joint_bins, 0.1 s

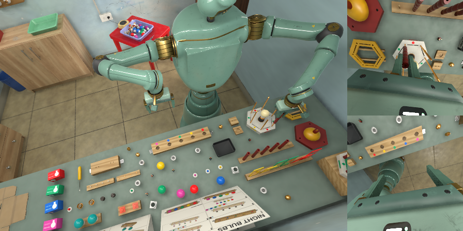R joints 132 76 -110 132 -114 117 -165, 337 -320 309, -1 0 -100, 0 -100 0, 110. L joints 112 55 -121 108 116 -82 70, 455 292 161, 0 0 -100, -7 -100 0, 15. Torso joints 335. Base. Camera 836 -270 1042, -51 0 -86, 19 97 -11

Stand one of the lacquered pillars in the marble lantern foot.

128 128 128 128 128 128 128 255 120 126 128 125 121 135 126 0 128 128 128 128
